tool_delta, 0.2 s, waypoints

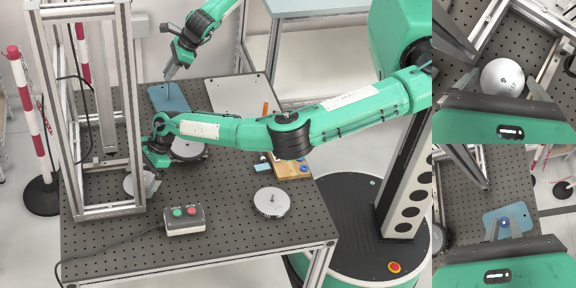R -113 1105 1406, -49 87 -11, -21 0 98, 25. L -175 1211 1035, -42 86 -27, -54 0 84, 110. Base. Camera 1231, 3 71 70, 100 -4 0

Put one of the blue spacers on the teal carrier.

R484500528500500500493 L500500501
